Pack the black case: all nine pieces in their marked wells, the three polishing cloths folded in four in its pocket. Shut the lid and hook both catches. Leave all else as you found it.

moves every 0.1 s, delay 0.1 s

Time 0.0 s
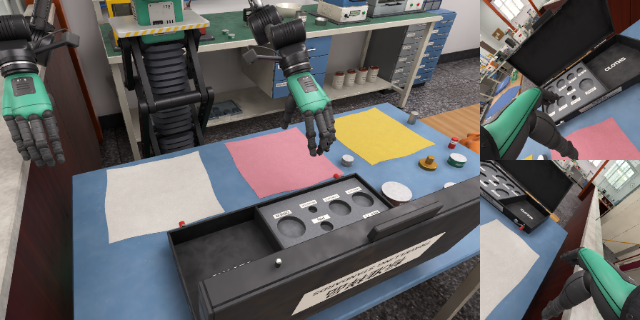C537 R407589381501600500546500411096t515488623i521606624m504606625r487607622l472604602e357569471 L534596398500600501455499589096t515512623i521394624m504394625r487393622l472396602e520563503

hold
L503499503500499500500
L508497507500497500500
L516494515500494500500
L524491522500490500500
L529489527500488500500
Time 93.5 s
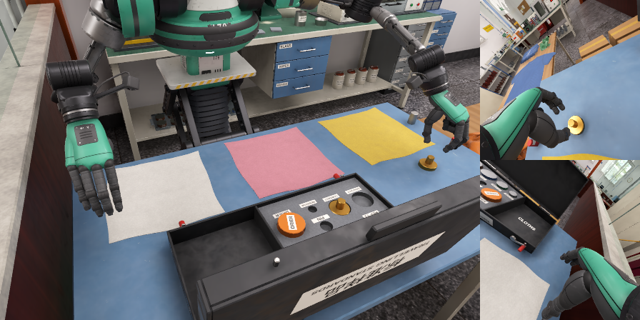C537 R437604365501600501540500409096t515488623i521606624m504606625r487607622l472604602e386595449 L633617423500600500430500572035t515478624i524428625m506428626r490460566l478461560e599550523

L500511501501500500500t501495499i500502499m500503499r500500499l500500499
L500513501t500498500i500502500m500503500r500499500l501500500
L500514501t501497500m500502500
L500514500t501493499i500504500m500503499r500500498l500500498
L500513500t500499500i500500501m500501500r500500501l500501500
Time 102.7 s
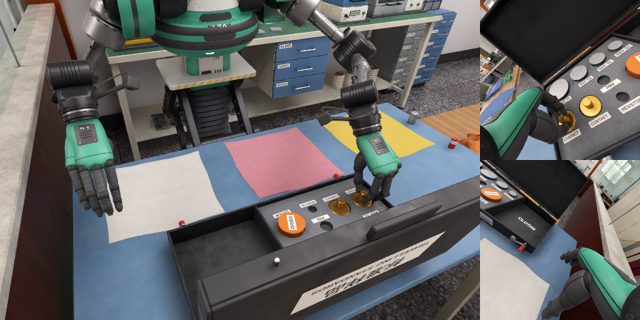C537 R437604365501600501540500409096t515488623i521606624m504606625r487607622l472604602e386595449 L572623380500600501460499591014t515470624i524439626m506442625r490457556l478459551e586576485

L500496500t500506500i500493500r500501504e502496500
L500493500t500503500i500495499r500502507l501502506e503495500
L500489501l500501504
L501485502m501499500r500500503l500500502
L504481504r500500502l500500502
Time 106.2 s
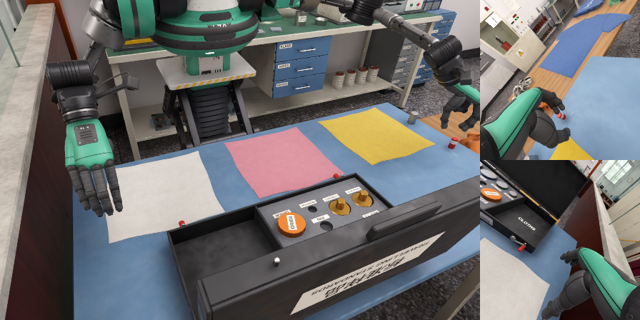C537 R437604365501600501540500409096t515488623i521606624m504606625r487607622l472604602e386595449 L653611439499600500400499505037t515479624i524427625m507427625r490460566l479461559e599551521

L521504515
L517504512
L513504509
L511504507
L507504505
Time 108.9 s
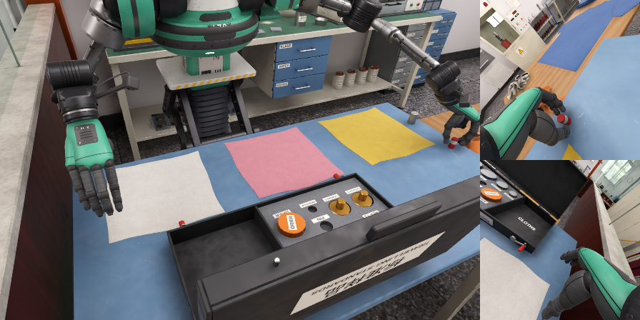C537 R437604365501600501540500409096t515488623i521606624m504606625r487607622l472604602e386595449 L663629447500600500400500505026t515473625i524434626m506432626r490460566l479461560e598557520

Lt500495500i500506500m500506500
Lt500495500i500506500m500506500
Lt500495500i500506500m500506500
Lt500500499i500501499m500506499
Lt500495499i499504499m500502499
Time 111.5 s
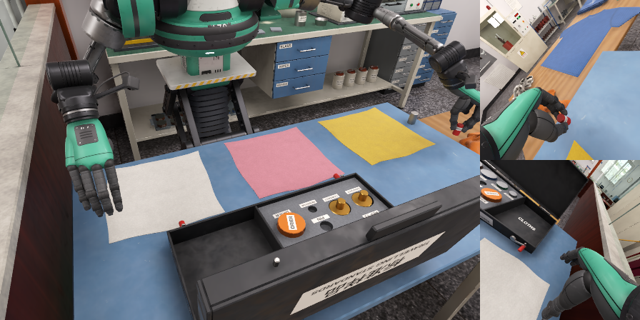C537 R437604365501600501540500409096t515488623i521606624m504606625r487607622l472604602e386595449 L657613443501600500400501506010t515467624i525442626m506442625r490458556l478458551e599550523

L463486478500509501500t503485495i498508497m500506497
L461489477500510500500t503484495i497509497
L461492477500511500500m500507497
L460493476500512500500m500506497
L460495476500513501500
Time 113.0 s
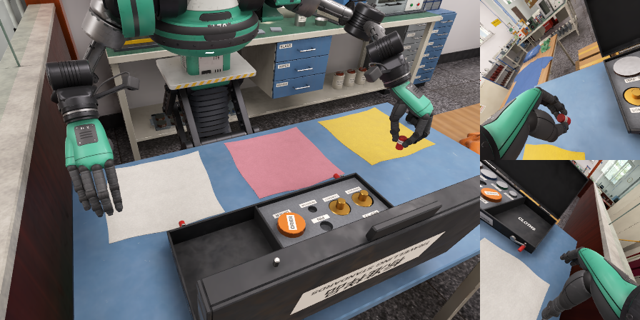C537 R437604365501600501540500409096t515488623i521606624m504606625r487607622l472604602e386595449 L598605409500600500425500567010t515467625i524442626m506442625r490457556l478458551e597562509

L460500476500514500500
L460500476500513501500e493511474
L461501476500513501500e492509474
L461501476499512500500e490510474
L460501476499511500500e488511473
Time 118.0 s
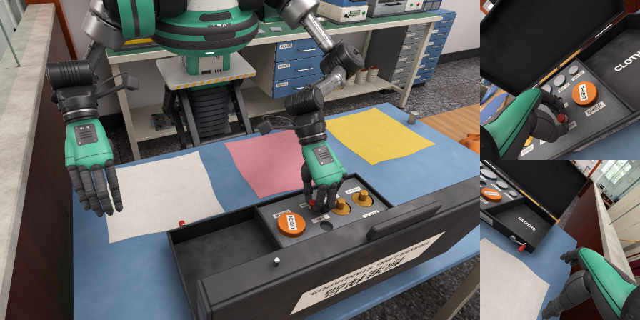C537 R437604365501600501540500409096t515488623i521606624m504606625r487607622l472604602e386595449 L541623373500600500459500591020t515471625i525436626m506436625r490458557l478459551e574580469

L502484502r500501507l500501503
L505479507l500500502
L509478513r500500504l500500502
L517481521500499500500r500500502
L524485528500498500500m500499500r500500502
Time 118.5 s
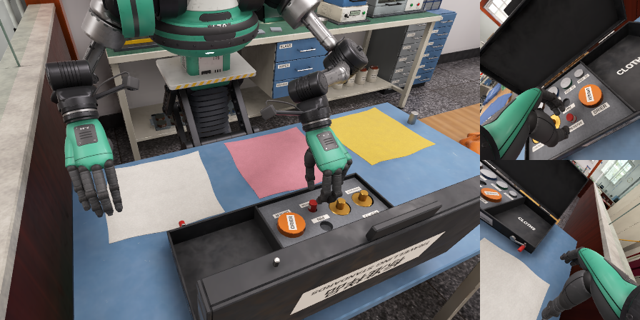C537 R437604365501600501540500409096t515488623i521606624m504606625r487607622l472604602e386595449 L543615375501600500459500591029t515475624i524431625m507432625r490459564l478460556e577578471

L529490533500495501500l501500502
L532492535500493501500t500501500i500499500e523492534
L533495536501491500500e522490535
L534496536501490500500m500499500l500500501e519488536
L533498536501489500500e517487537
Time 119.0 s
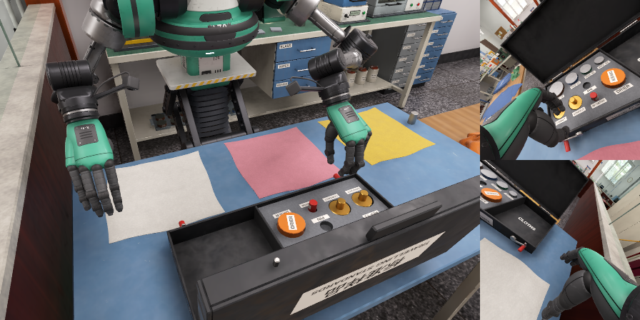C537 R437604365501600501540500409096t515488623i521606624m504606625r487607622l472604602e386595449 L558609392500600500451500587030t515475624i524431625m507431625r490459566l479461559e588575487

L534498536500488500500t500501500i500499500m500499500
L534498536500488500500
L534498535501487500500t500502500i500499500m500499500
L534499535501486500500
L534499535500486500500i500499500m500499500
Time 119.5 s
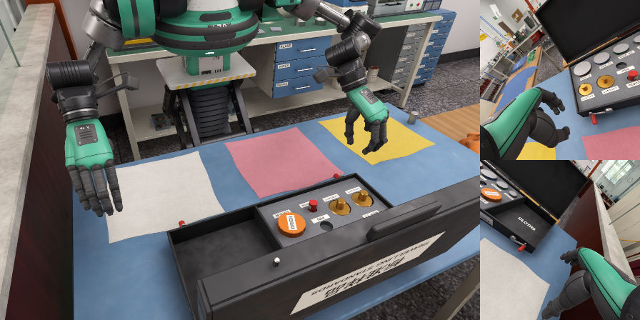C537 R437604365501600501540500409096t515488623i521606624m504606625r487607622l472604602e386595449 L576608410500600500433500575032t514477624i524430625m507430625r490459566l479461559e596567506

L534499535500486500500
L534499535501486500500t501501500i500498500m500499500
L534499535501486500500
L534500535500486500500t500502500m500498500
L534500535500486500500
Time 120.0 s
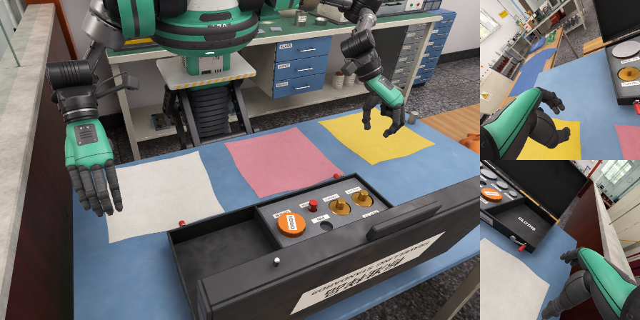C537 R437604365501600501540500409096t515488623i521606624m504606625r487607622l472604602e386595449 L595608430500600500415500553036t515478624i524428625m507428625r490459566l479461559e599546527

L534500536501486500500i500499500
L535500535501487500500
L535501535500488500500t500501500m500499500e491461516
L534501535500488500500
L534501535500489500500t500501500i500499500
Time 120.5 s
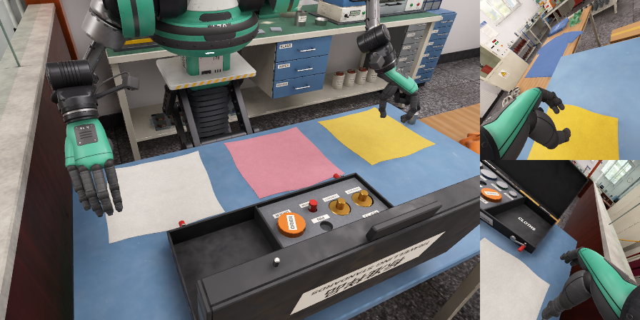C537 R437604365501600501540500409096t515488623i521606624m504606625r487607622l472604602e386595449 L612608447500600500406500534038t515480624i524427625m507427625r490459566l479461559e597528534

L534502535501490500500
L534502535501492500500t500502500i500498500m500499500
L534503535500493500500
L534503535500495500500m500498500
L533504533
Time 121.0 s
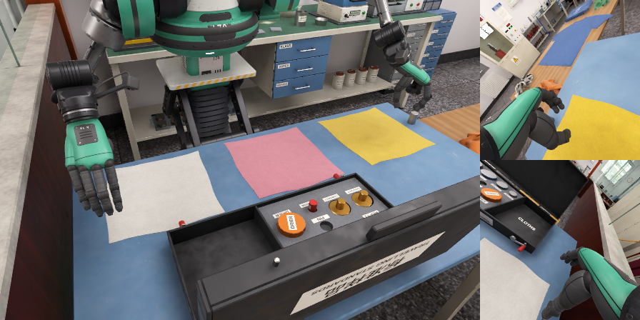C537 R437604365501600501540500409096t515488623i521606624m504606625r487607622l472604602e386595449 L629609465500600500401500517041t515481624i524425625m507425625r490459566l479461559e591514540

L530504531t500501500i500499500
L526505527
L522506523
L517507518
L513507513
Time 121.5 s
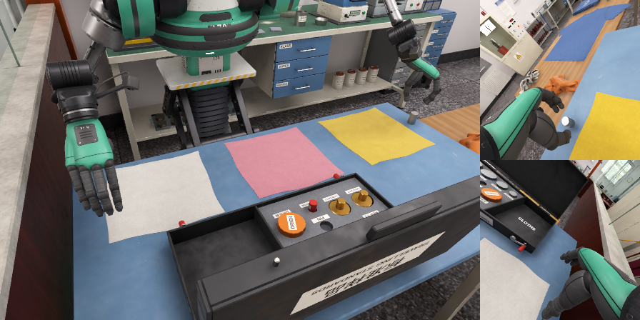C537 R437604365501600501540500409096t515488623i521606624m504606625r487607622l472604602e386595449 L644612480500600500401500515044t515482624i524424625m507424625r490459566l479461559e588509541

L508507508
L504506504
hold
hold
hold
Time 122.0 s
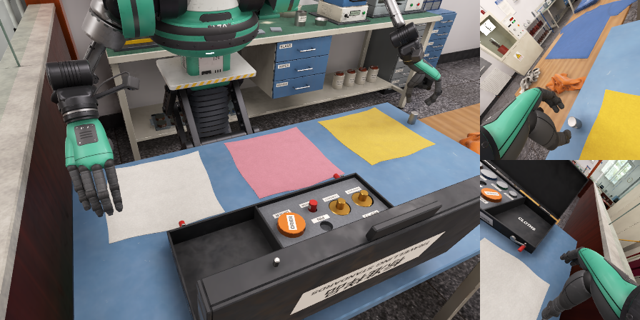C537 R437604365501600501540500409096t515488623i521606624m504606625r487607622l472604602e386595449 L648615484500600500401500515044t515482624i524424625m507424625r490459566l479461559e589510541

L500503500i500501501m500501500
L500507499t500498501i500502501m500502500
L500512499t501496500i500502500
L501514499t500498500i500503500m500502500
L500515499t500497499i500503499m500502499
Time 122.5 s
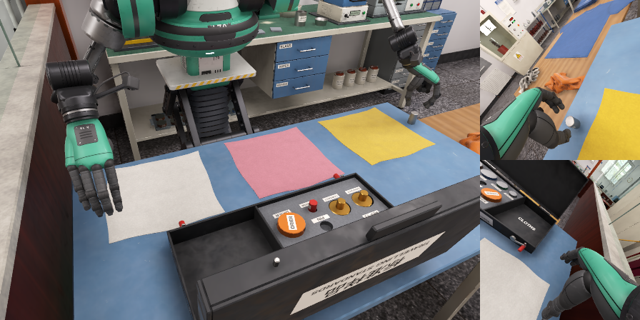C537 R437604365501600501540500409096t515488623i521606624m504606625r487607622l472604602e386595449 L648618484500600500401500515040t515480624i524426626m507426625r490459566l479461559e590513541

L500514499t500494499i500505499m500504499r500500498l500500499
L500514500500499500500t500500501i500500499m500501500r500501500l500500501
L500514500t500502501i500499501
L500513500i500498501r500500501
L500510500t500501500
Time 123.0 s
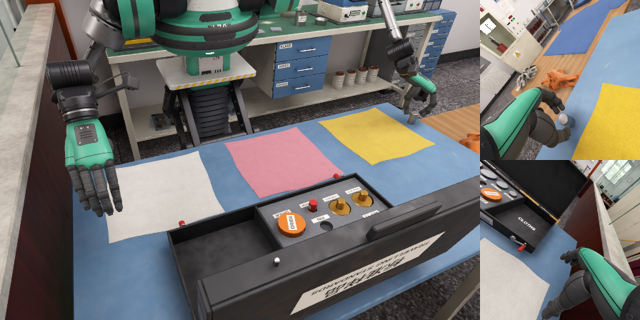C537 R437604365501600501540500409096t515488623i521606624m504606625r487607622l472604602e386595449 L649626483500600500401500514037t515479625i524427626m507428625r490460566l478461560e593519539

L500505500
hold
hold
Lt500496500i500504500m500503500
Lt500494500i500506500m500505500
Li500506500
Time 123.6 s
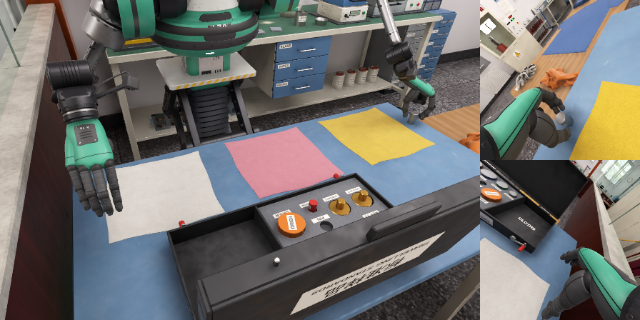C537 R437604365501600501540500409096t515488623i521606624m504606625r487607622l472604602e386595449 L649628483500600500401500514031t515476625i524430626m507430625r490460566l478461560e593520539

Lt500495500i500506500m500505500
Lt500495500i500506500m500505500
Lt500495500i500506500m500505500
Lt500495500m500505500
Lt500498499m500501500
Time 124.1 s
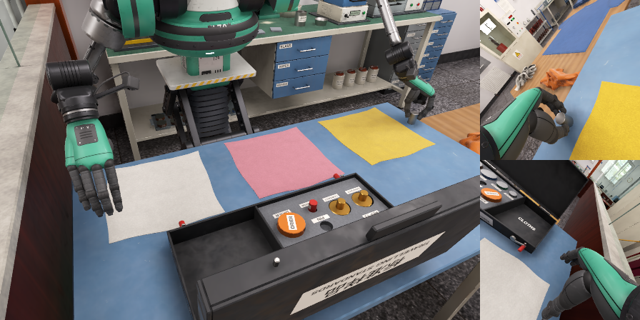C537 R437604365501600501540500409096t515488623i521606624m504606625r487607622l472604602e386595449 L649628483500600500401500514020t515471625i524437626m507436625r490460566l478461560e593520539

Lt501491497i499505498m499503498r500500499l500500499
Lt502485495i499508497m499505497r500500497l501500497
Lt502481494i498509497m499507497
Li498510497r500500497
Lr500500497l501500497
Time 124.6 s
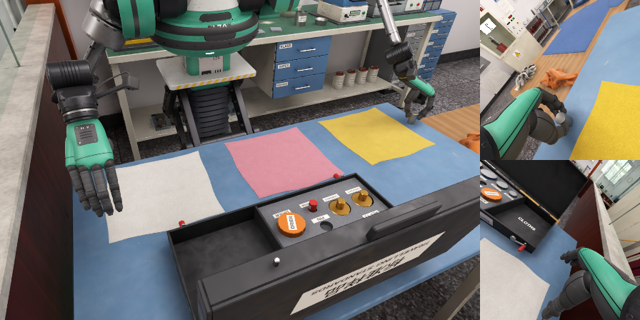C537 R437604365501600501540500409096t515488623i521606624m504606625r487607622l472604602e386595449 L649628483500600500401500514017t515470624i524438626m506438625r490460563l479461557e593520539

hold
Lr500500497
Lr500500497l500500498
hold
Lr499499497l500500498
L500497500
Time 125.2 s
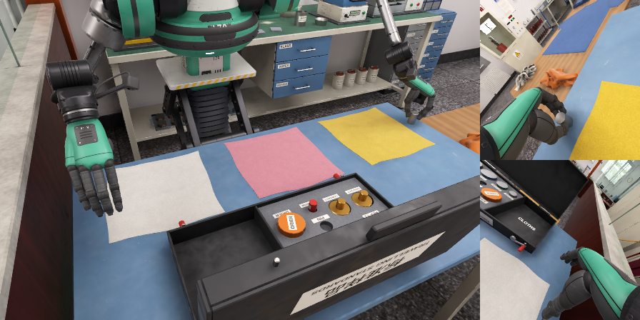C537 R437604365501600501540500409096t515488623i521606624m504606625r487607622l472604602e386595449 L649628483500600500401500514017t515470624i524438626m506438625r491460559l479460554e593520539

L500494500
L500489500r500499499l500499499
L499484499
L498478498
L496474495i498511496r500499499l500499499
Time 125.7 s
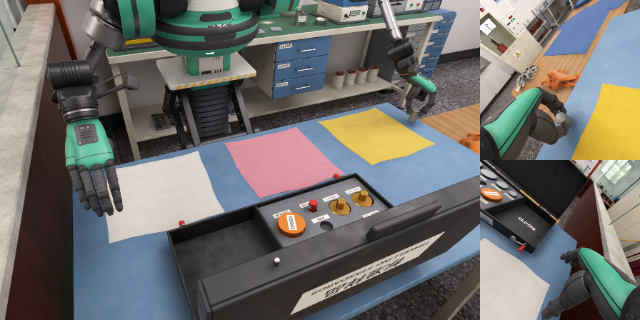C537 R437604365501600501540500409096t515488623i521606624m504606625r487607622l472604602e386595449 L648624483500600500401500514017t515470624i524437626m506438625r490459557l479460552e592517540

L491472489
L485473483501501500500
L478477474500503500500
L473481468500505500500
L470486465500507500500
